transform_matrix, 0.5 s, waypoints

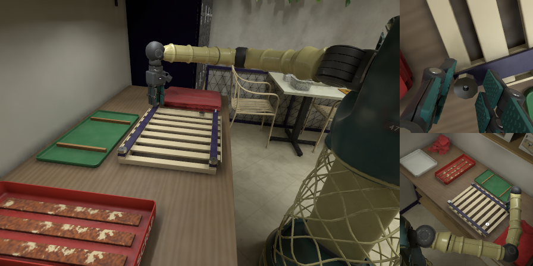R 425 -893 66, 0 0 -100, 99 11 0, 36. Base. Camera 971 -38 457, -62 -61 -49, -73 68 8
matrix: -0.106 0.994 0.000 0.425 0.994 0.106 -0.003 -0.893 -0.003 0.000 -1.000 0.066; gripper: 0.036
base: 0.000 0.000 0.000

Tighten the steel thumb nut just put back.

matrix: -0.541 0.841 -0.004 0.425 0.841 0.541 -0.001 -0.894 0.001 -0.004 -1.000 0.066; gripper: 0.016
